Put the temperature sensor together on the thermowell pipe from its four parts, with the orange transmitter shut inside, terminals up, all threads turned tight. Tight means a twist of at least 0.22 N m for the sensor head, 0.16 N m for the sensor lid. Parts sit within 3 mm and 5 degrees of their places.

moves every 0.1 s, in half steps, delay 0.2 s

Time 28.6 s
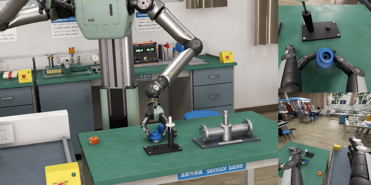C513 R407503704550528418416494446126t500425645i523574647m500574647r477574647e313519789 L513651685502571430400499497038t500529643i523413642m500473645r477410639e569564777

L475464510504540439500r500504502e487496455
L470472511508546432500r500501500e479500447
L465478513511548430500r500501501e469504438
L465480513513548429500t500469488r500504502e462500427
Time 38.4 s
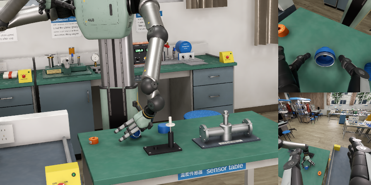C513 R407503704550528418416494446126t500425645i523574647m500574647r477574647e313519789 L487652696455572553577500564077t500548645i523398629m500453647r477397629e519543717

L499496502498502501500t500497500m500505500
Lt500496500m500505500
Lt500495500m500505500
Lt500495500m500505500
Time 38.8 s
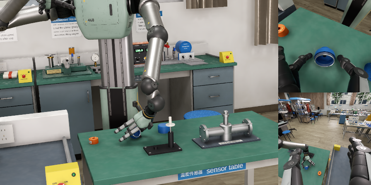C513 R407503704550528418416494446126t500425645i523574647m500574647r477574647e313519789 L487652696455572553577500564068t500544645i523398629m500459647r477397629e519543717

Lt500495500m500505500
Lt500495500m500505500
Lt500495500m500505500
Lt500499500m500501500
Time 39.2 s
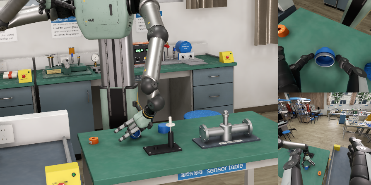C513 R407503704550528418416494446126t500425645i523574647m500574647r477574647e313519789 L487652695455572553577500564055t500538645i523398629m500466647r477397629e519543717

Lt500492499i500502502m500513497r500502502
Lt500484497i500506505m500525493r500506505
Lt500477494m500534488
Li500506505m500532489r500506505
Lt500476494i500506505m500533489r500506505
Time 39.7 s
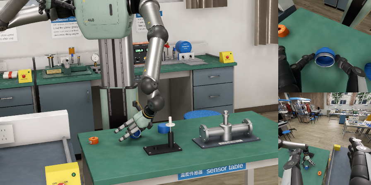C513 R407503704550528418416494446126t500425645i523574647m500574647r477574647e313519789 L487652695455572553577500564051t500537645i523401632m500468646r477401632e519543717

Lt500477494i500507505r500506505
L501496502i500507505m500533488r500507505
L501482502i500507504
L505462503i500507504
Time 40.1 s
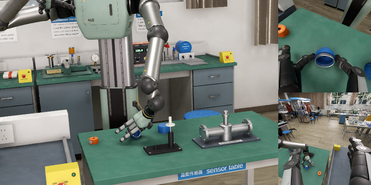C513 R407503704550528418416494446126t500425645i523574647m500574647r477574647e313519789 L487652696455572553577500564050t500536645i523409638m500468646r477408638e519542716

L515438500i500506504r500502501
L530424498499498502500i500506503r500502501
L542426497487496511500r500503501
L551436497473492517500i500502501r500503502
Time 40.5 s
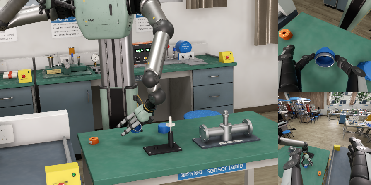C513 R407503704550528418416494446126t500425645i523574647m500574647r477574647e313519789 L489642695455572553577501564050t500536645i523415642m500468646r477412641e526536715

L555446494464490519500i500503501r500504502
L556454492460490518500r500505502
L552460493458490511500r500502501
L548464490457490505500r500503501
